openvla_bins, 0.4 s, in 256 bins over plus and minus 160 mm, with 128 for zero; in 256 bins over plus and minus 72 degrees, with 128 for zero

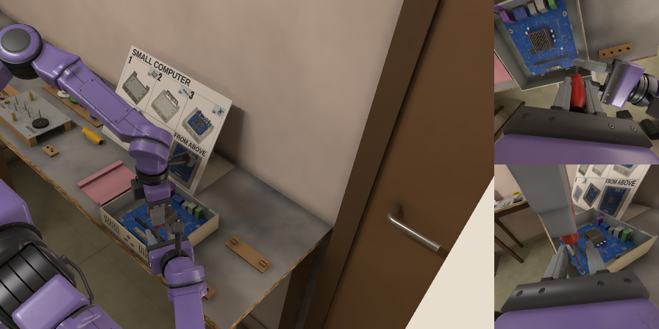R -212 167 1132, -42 -36 83, 91 -21 37, 36. L -210 116 1084, -8 75 66, 41 63 -66, 24. Base. Camera 974, 8 -75 -66

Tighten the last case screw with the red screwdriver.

128 128 128 128 128 128 98 132 127 130 128 128 128 32 128 128 128
